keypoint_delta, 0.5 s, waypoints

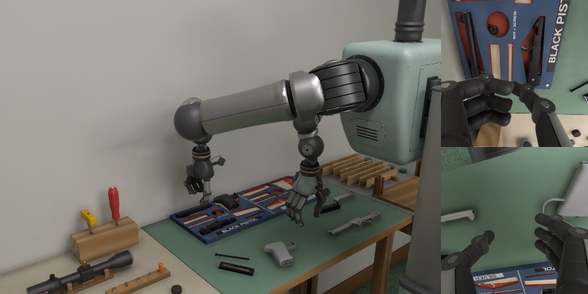R 271 651 1254, 1 100 1, -87 1 -49, 61, tips 0 -40 145, 23 38 146, 0 38 146, -23 39 146. L -63 632 1338, 1 100 1, 57 0 -82, 0, tips 0 0 145, 23 -11 108, 0 -11 108, -23 -11 109. Base. Camera 739, 0 32 95, 100 0 0

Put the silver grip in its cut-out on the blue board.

R487506462512501478486500519t500500500i500500500m500500500r500500500 L500500500501499500501499500t500500500i500500500m500500500r500500500 B500500500
